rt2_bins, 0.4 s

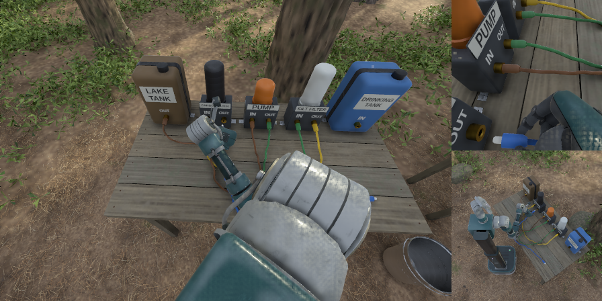R 396 -443 867, 55 -41 -73, -81 -46 -36, 5, tips 15 31 124, 21 58 126, 7 45 63, -10 43 56, -22 42 51. Base. Head -53 56. Camera 95 -61 1461, 34 -45 -83, -80 -60 0

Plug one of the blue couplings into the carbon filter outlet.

0 128 128 128 128 128 128 255 128 128 128 128 128 128 128 128 128 128 128 128 128 128 128 128 128 128 128 128
